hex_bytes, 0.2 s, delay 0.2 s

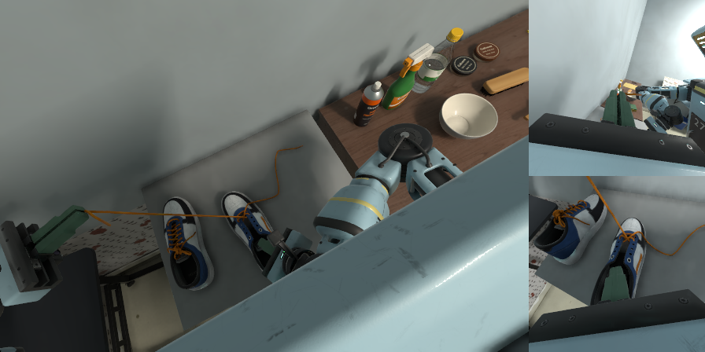R -71 628 48, -60 72 35, 51 0 86, 0. L -325 342 69, 75 -6 66, 66 -1 -75, 3. Base. Camera 744, -11 94 33, 99 11 0

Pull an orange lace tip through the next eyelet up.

800800800800800800FFF800800800800800800F20800800800
